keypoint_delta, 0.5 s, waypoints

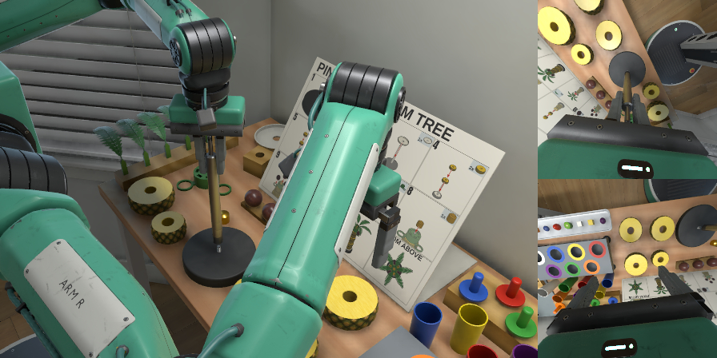R 106 484 503, 0 100 0, -65 0 76, 110. L -93 502 682, 0 100 0, -100 0 7, 18. Camera 727, 0 61 79, 100 0 0

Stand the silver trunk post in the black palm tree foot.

R500500500500500500500500500 L500513500511500499491500501
